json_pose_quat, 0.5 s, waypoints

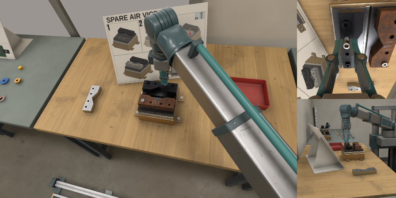R 575 -565 140, 0 0 -100, -2 100 0, 10. Base. Camera 480 -184 638, 23 -48 -84, -96 -24 -12
{"arm": {"position": [0.575, -0.565, 0.140], "rotation": [0.001, -0.008, 1.000, -0.002], "gripper": 0.010}, "base": [0.000, 0.000, 0.000]}

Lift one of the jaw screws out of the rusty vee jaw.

{"arm": {"position": [0.575, -0.564, 0.127], "rotation": [-0.002, -0.008, 1.000, 0.002], "gripper": 0.000}}
